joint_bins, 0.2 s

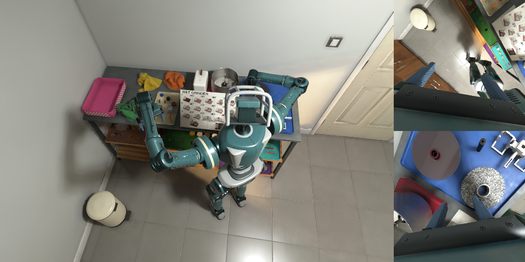R joints 99 74 -104 114 -99 88 120, 409 -380 195, 5 -16 -99, -98 -18 -2, 59. L joints 15 135 9 99 139 -104 13, 294 393 518, 0 0 -100, 0 -100 0, 110. Torso joints 493. Base. Camera -458 485 1578, 48 -22 -85, -48 -88 -4

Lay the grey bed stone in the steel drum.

124 138 105 152 101 113 141 167 128 128 128 128 128 128 128 255 128 128 128 128
